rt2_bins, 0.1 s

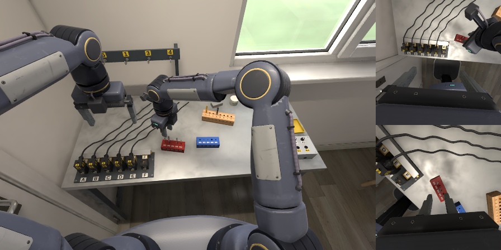R 502 44 128, 0 0 -100, 85 -53 0, 30. L 404 182 331, 0 0 -100, 0 -100 0, 110. Camera 48 -5 746, 61 -5 -79, -8 -100 0

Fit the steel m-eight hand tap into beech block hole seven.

0 128 128 127 128 128 128 186 128 128 128 128 128 128 0
